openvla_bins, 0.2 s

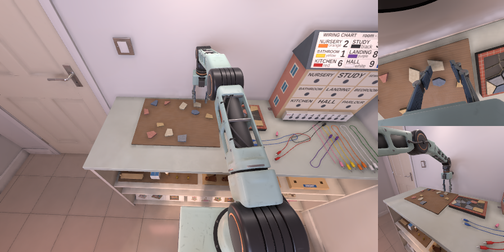R 68 -160 956, 0 63 78, 100 4 -4, 57. Base. Camera 706, 0 -62 -78

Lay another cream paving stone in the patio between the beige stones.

119 128 132 128 126 125 106 128 128 128
